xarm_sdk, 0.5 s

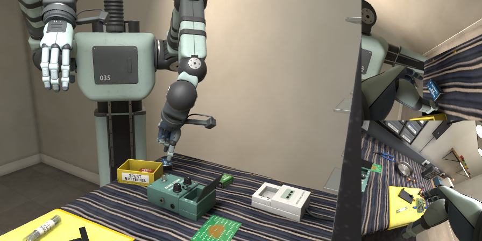R 555 -68 265, 0 0 -100, 100 0 0, 81, tips 13 -10 103, 18 89 104, 3 90 105, -11 90 102. L 399 142 43, 0 -21 -98, 100 -1 0, 42, tips 13 -2 105, 12 -76 105, 5 -37 62, -8 -34 55. Camera 1171 50 348, -95 16 -26, 17 99 0
right.set_servo_cartesian([554.7, -68.3, 264.7, 179.8, 0.2, 90.0])
right.set_gripper_position(850)
right.move_thumb(12.5, -10.3, 103.3)
right.move_index(17.8, 89.0, 104.3)
right.move_middle(3.3, 89.6, 105.3)
right.move_ring(-10.6, 89.9, 102.2)
left.set_servo_cartesian([398.5, 142.4, 42.8, 179.8, 12.2, 89.3])
left.set_gripper_position(439)
left.move_thumb(12.5, -2.1, 104.7)
left.move_index(12.5, -75.9, 105.4)
left.move_middle(5.5, -36.8, 61.9)
left.move_ring(-8.3, -33.7, 55.3)

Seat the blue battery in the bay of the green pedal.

right.set_servo_cartesian([554.9, -68.5, 264.6, 179.9, 0.2, 90.0])
left.set_servo_cartesian([395.8, 139.8, 25.8, 179.7, 12.2, 88.3])
left.set_gripper_position(423)
left.move_thumb(13.0, -2.9, 104.2)
left.move_index(12.5, -73.4, 105.4)
left.move_middle(5.5, -36.8, 61.6)
left.move_ring(-8.3, -33.8, 54.7)
